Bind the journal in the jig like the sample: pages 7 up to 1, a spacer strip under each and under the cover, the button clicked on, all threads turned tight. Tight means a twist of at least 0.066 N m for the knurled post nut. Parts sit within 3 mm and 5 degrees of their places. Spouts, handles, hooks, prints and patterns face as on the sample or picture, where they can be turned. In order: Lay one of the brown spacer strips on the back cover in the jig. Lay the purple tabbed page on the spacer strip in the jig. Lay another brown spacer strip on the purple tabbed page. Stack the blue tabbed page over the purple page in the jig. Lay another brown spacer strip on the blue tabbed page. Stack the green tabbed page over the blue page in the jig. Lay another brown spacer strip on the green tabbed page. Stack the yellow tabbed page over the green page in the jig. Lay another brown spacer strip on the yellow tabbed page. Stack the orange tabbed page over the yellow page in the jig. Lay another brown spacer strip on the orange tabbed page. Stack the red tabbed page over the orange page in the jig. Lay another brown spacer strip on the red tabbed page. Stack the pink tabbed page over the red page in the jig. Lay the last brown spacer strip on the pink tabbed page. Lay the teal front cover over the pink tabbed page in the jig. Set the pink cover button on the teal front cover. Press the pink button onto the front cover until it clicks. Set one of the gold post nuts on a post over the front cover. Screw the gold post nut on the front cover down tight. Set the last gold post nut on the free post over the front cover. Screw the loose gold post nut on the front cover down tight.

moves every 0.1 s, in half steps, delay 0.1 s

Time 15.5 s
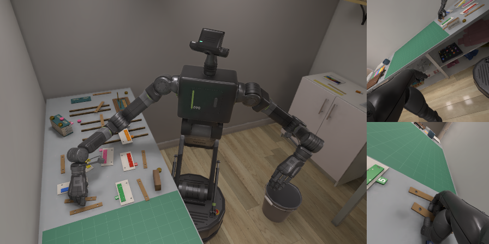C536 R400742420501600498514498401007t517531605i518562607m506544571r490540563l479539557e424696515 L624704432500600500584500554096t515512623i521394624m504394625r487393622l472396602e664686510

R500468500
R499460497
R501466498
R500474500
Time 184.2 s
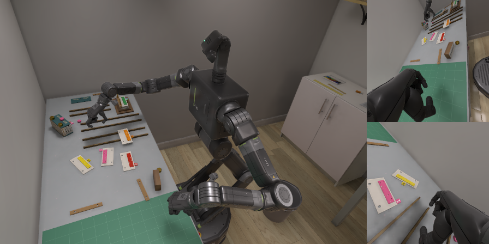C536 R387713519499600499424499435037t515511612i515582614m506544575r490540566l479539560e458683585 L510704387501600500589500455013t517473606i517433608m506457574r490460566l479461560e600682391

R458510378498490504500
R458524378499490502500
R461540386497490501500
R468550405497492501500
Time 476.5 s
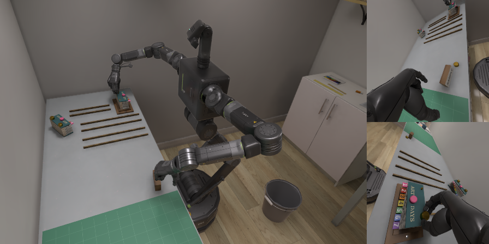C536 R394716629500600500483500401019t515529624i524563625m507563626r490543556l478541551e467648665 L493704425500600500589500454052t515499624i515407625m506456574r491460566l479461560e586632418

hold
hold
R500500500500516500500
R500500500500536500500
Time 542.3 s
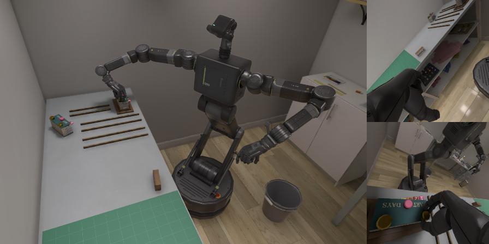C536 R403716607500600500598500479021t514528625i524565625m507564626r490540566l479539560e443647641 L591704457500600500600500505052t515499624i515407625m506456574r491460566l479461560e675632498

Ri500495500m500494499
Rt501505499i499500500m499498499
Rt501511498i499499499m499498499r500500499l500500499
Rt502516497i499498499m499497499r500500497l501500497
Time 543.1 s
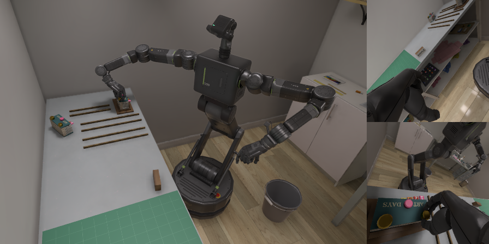C536 R403716607500600500598500479017t515530625i524563625m506562625r490540562l479540555e443647641 L591704457500600500600500505052t515499624i515407625m506456574r491460566l479461560e675632498

Rr500500497l500500498
hold
Rm500494498r500501497l500500498
R501498498500502500500
R501498498500518500500
R499498497500538500500r499501498l500501499
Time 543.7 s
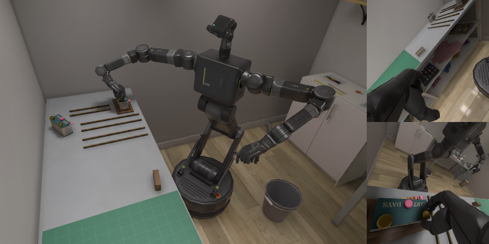C536 R403716607500600500598500478017t515530625i524563625m506562625r490541558l479540552e443647641 L591704457500600500600500505052t515499624i515407625m506456574r491460566l479461560e675632498

R500498500500570500500
R500498500500596500500
R499498502500614500500t500513497r500502499l500501499
R499498502500616500500
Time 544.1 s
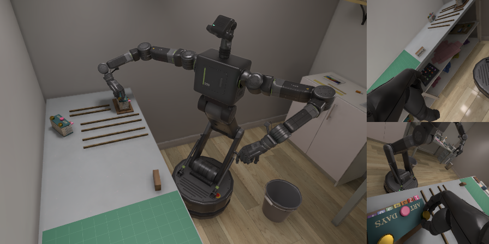C536 R403716606500600500573500432017t514530625i524563625m506562625r490542556l478541551e449644653 L591704457500600500600500505052t515499624i515407625m506456574r491460566l479461560e675632498

R501498503500620500500e565466591
R502498501500618500500
R502498501499610502500
R502500501499598502500
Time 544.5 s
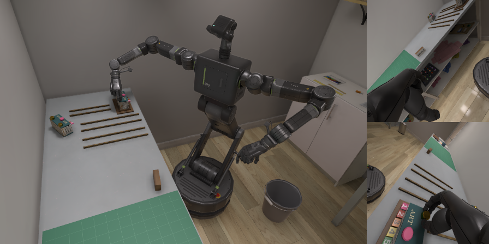C536 R403716607500600501499501400017t513530625i524563625m506562626r490543556l478542551e461637669 L591704458500600500600500505052t515499624i515407625m506456574r491460566l479461560e675632498

R500500500499582502500
R501500498500562500500e520468514
R501500498500546500500
R500500500502540501500
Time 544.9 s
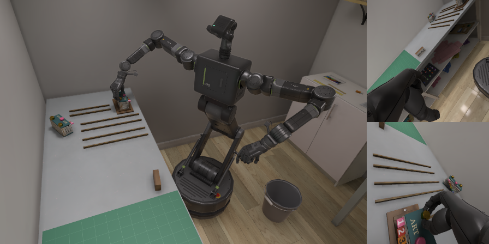C536 R403716607500600500450500414017t513531625i524563625m506562626r490543556l478542551e466630672 L591704457500600500600500505052t515499624i515407625m506456574r491460566l479461560e675632498

R500500500502540501500
R503500499500540500500
R503500499500540500500e500484496
R501500498500542500500t502512496
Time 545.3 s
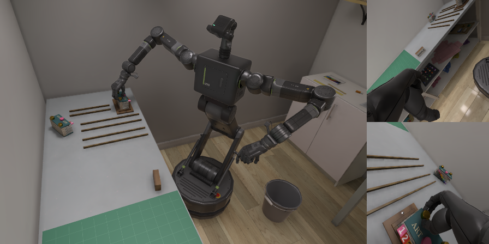C536 R403716607500600500428500431017t513531625i524563625m506562626r490543556l478542551e465624670 L591704457500600500600500505052t515499624i515407625m506456574r491460566l479461560e675632498

R501500498500544500500
R501500498500546500500
R499500497500546500500
R499500497501552498500
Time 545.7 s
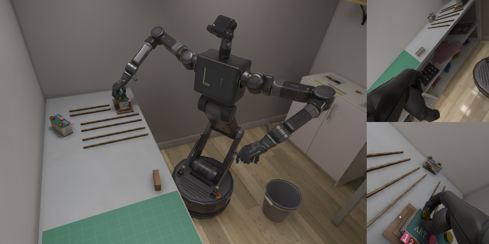C536 R404716607499600500411499455017t514531624i524563625m506562626r490543556l478542551e466627672 L591704458500600500600500505052t515499624i515407625m506456574r491460566l479461560e675632498

R501500498501576498500
R501500498500602500500
R499500497500616500500
R500500496500618500500
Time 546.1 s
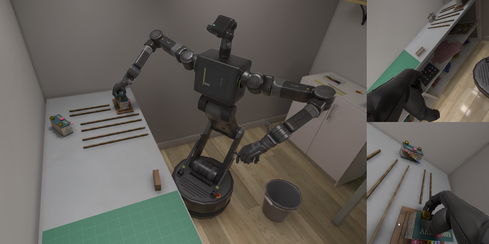C536 R404716607499600500401500511017t514531624i524563625m507562626r490543556l478542551e459634667 L591704458500600500600500505052t515499624i515407625m506456574r491460566l479461560e675632498

R502500496501618498500
R502498496503610499500
R502498496503584499500
R501500498501556498500t501508498i499495499m500495498
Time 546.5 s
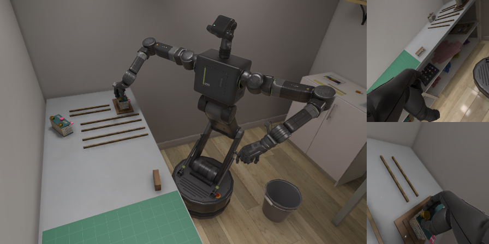C536 R404716607499600500437499578017t514531624i524563625m506562626r490543556l478542551e449644654 L591704457500600500600500505052t515499624i515407625m506456574r491460566l479461560e675632498

R501498498501530498500t500502500i500499500m500499500
Rt500499500i500501500m500501500
Rt500499500i500501500m500502500
Rt500498500i500502500m500502500
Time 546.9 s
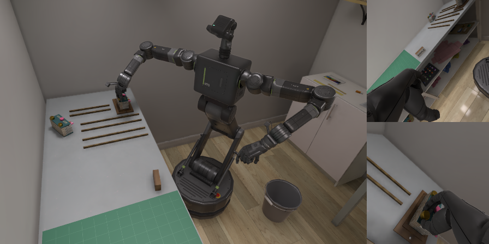C536 R404716607500600501453499588020t515529625i524565626m507563626r490543556l478542551e448645652 L591704457500600500600500505052t515499624i515407625m506456574r491460566l479461560e675632498

Rt500498500i500502500m500502500
Rt500496500i500505500m500505500r500499502l500499501
Rr500498504l500499504
Ri500502500r500496505l501498506
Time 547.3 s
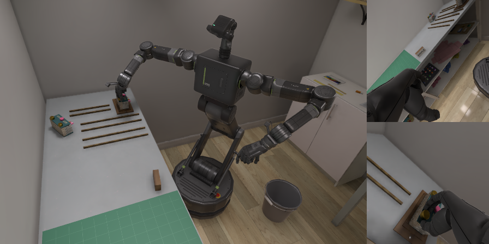C536 R404716607500600501453499588029t514525625i524570626m507568626r490542558l478541552e448645652 L591704457500600500600500505052t515499624i515407625m506456574r491460566l479461560e675632498

Rr500499506
R498498499500496500500i500499500r500500504l500500502
R498494499500480500500r500501503l500500502
R498492499500458500500r500500502
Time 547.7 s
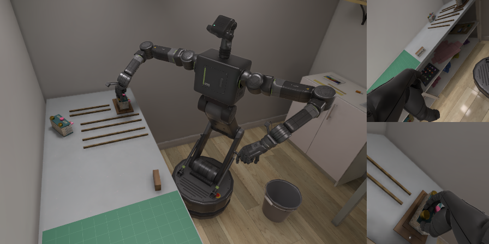C536 R404716607500600501448499586030t514525625i524569626m507569626r490541563l478540557e448645653 L591704457500600500600500505052t515499624i515407625m506456574r491460566l479461560e675632498

R498492499498428499500r500500502l501499503
R498496499498402499500l501500501
R500498500500388500500r500500501l500500501e557452571
R500498500500384500500
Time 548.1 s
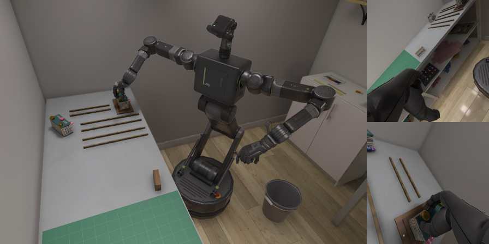C536 R403715607500600501408500540030t515525625i524569626m507569626r490541565l479539559e456637663 L591704457500600500600500505052t515499624i515407625m506456574r491460566l479461560e675632498

R501498498498384499500
R500500500498388499500
R498500499497412501500l501500500
R496498498499438502500
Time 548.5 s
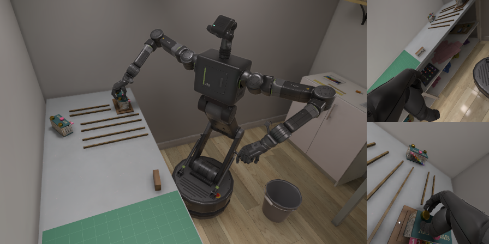C536 R404715607500600501405501467030t515525625i524569626m507569626r490541566l478539559e465628671 L591704458500600500600500505052t515499624i515407625m506456574r491460566l479461560e675632498

R499498497499450502500
R500498500500454500500
R498498499498454499500
R499498497498456499500
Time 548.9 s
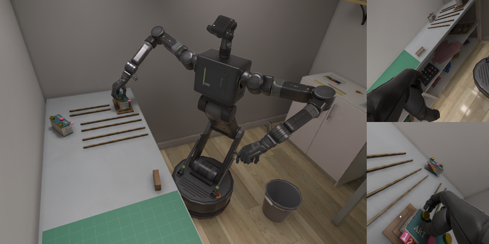C536 R404715607500600500422500438030t515525625i524569626m507569626r490541566l479539559e465623670 L591704457500600500600500505052t515499624i515407625m506456574r491460566l479461560e675632498

R496498498500460500500
R498498499500462500500
R499500497500462500500
R502500496500462500500
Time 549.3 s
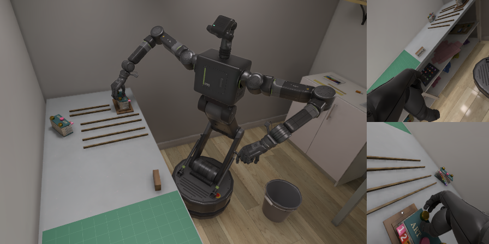C536 R403715607500600500441500419030t515525625i524569626m507569626r490541566l479539559e465626671 L591704458500600500600500505052t515499624i515407625m506456574r491460566l479461560e675632498

R500500496500460500500
R499498497500446500500
R500498496500426500500
R500498496500410500500
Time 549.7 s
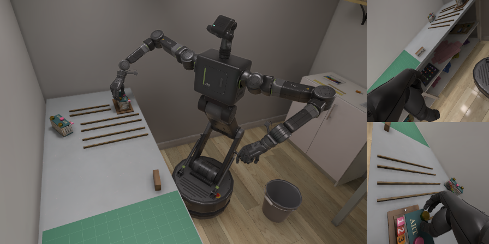C536 R404715607500600500474500403030t515525625i524569626m507569626r490541566l479539559e463634671 L591704458500600500600500505052t515499624i515407625m506456574r491460566l479461560e675632498

R499500497500396500500
R498500499500388500500
R499500497500382500500
R501498498502380501500
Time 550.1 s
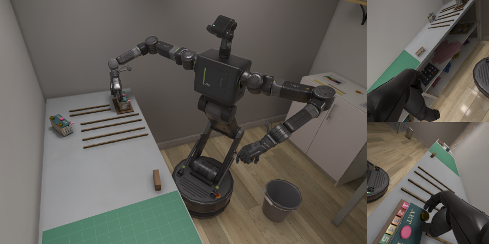C536 R403715607500600500547500412030t515525625i524569626m507569626r490541566l479539559e452642659 L591704458500600500600500505052t515499624i515407625m506456574r491460566l479461560e675632498

R501500498502382501500
R501500498502390501500
R501500498503416499500e470510437
R500500500503442499500
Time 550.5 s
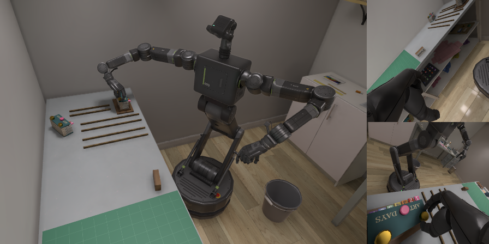C536 R403715606500600499594500467030t515525625i524569626m507569626r490541566l479539559e444647644 L591704457500600500600500505052t515499624i515407625m506456574r491460566l479461560e675632498

R499502502502470501500
R501508503t500504500i500496500m500495500
R502506501502498501500t500506500i500494500m500494500
Ri500494500m500494500
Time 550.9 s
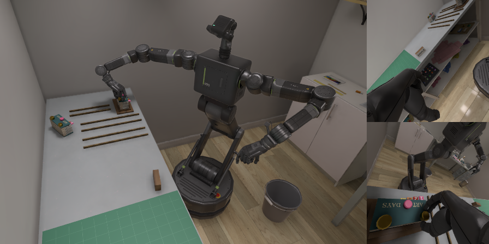C536 R403716607500600500598500480024t514527625i524566626m507565626r490541566l479539559e443647641 L591704457500600500600500505052t515499624i515407625m506456574r491460566l479461560e675632498

Rt501501500i500494500m500494500
R501498498i500494500m500494500
Rt501504499i499498499m500498499
Rt500510498i499498499m499498498r500500499
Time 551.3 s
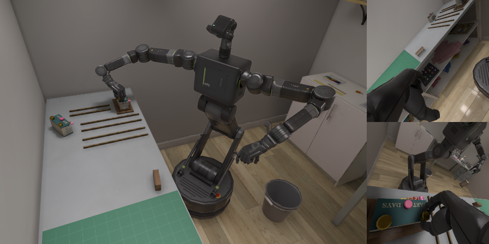C536 R404716607500600500598500480020t515526625i524561626m507561626r490541566l479539559e443647641 L591704457500600500600500505052t515499624i515407625m506456574r491460566l479461560e675632498

Rt501515496i499496498m499497497r500500497l500500497
Rt501515496i499494498m499495497
Rt502513497i499493498m500494498r500500497
Rr500500497l501501498
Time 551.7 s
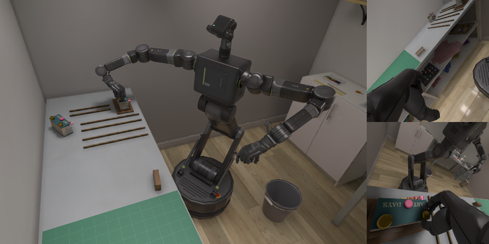C536 R403716607500600500598500480018t514530624i524562626m506562625r490541563l479539557e443647641 L591704457500600500600500505052t515499624i515407625m506456574r491460566l479461560e675632498

Rt501512497l501501498
Rr500500497l501501498
Rl500500498
R498498499500512500500r500501497l500500498
R498498499500528500500
